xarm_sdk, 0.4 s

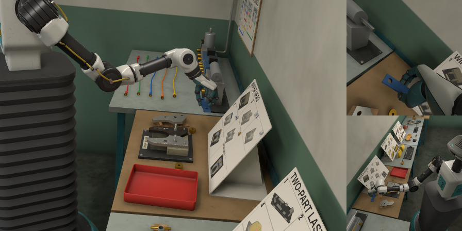R 650 -241 117, 2 0 -100, 94 -33 2, 20, tips 15 29 124, 24 64 125, 6 64 125, -10 43 56, -22 42 51. Base. Camera -192 -1529 764, 43 80 -42, 89 -44 9
arm.set_servo_cartesian([649.9, -240.6, 117.4, 179.1, 0.0, 70.7])
arm.set_gripper_position(176)
arm.move_thumb(15.0, 28.9, 124.0)
arm.move_index(24.2, 63.5, 125.3)
arm.move_middle(6.0, 63.9, 124.8)
arm.move_ring(-10.1, 43.4, 55.7)
arm.move_little(-21.9, 42.0, 51.1)
base.move(0.0, 0.0, 0.0)

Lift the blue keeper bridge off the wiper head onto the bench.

arm.set_servo_cartesian([680.5, -222.3, 54.0, 178.4, 0.0, 72.1])
arm.set_gripper_position(46)
arm.move_thumb(19.1, 61.3, 110.9)
arm.move_index(21.4, 46.2, 118.9)
arm.move_middle(5.2, 47.4, 117.5)
arm.move_ring(-10.2, 43.7, 55.4)
arm.move_little(-21.5, 42.0, 51.1)
base.move(0.1, 0.0, 0.0)
